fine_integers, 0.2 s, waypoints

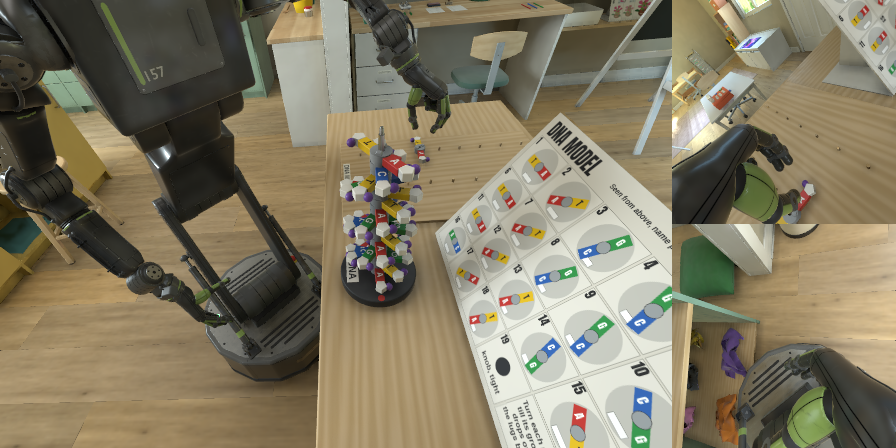R 120 -143 546, 10 87 -48, 43 -47 -77, 96, tips 15 -12 123, 21 106 124, 4 106 125, -13 107 122, -28 104 102. L 338 435 917, 5 -8 -100, -92 -39 -1, 29, tips 15 -25 124, 23 -69 125, 7 -69 125, -10 -40 66, -22 -39 60. Base. Camera 713 -194 1307, -54 45 -71, 69 71 -8
11987,-14327,54563,-20546,-4014,-3781,9600,1497,-1205,12306,2110,10566,12423,397,10634,12532,-1252,10669,12162,-2814,10437,10222,33846,43515,91688,25789,-17096,1339,2945,1454,-2469,12393,2343,-6915,12531,654,-6914,12549,-1009,-3984,6607,-2166,-3913,5979,0,0,0

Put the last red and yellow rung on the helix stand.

12009,-14325,54554,-20550,-4009,-3769,9600,1492,-1200,12307,2113,10562,12425,393,10631,12533,-1256,10666,12164,-2816,10434,10224,31721,45875,89929,27138,-15087,1378,2943,1465,-2534,12393,2388,-6837,12529,652,-6919,12546,-1011,-3987,6576,-2135,-3878,5950,6,-11,-2
